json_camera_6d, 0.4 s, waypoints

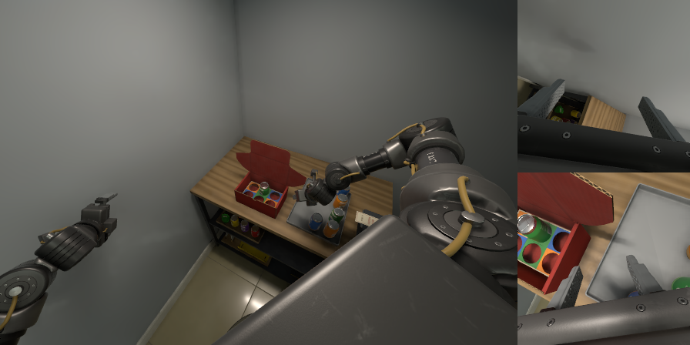R 201 109 826, -7 20 98, 99 -10 10, 66. L -490 132 600, -30 -18 94, 18 -98 -13, 110. Base. Head -31 46. Camera 814, 0 -69 -72
{"right": {"position": [0.201, 0.109, 0.826], "rotation": [-0.121, -0.973, 0.195, 0.990, -0.103, 0.096], "gripper": 0.066}, "left": {"position": [-0.490, 0.132, 0.600], "rotation": [-0.937, -0.125, -0.325, 0.176, -0.975, -0.133], "gripper": 0.110}, "base": [0.000, 0.000, 0.000], "head": [-0.540, 0.804]}

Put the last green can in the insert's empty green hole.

{"right": {"position": [0.351, 0.146, 0.801], "rotation": [-0.041, -0.966, 0.255, 0.999, -0.034, 0.033], "gripper": 0.066}, "left": {"position": [-0.490, 0.132, 0.600], "rotation": [-0.937, -0.125, -0.326, 0.176, -0.975, -0.133], "gripper": 0.110}, "base": [0.000, 0.000, 0.000], "head": [-0.538, 0.804]}
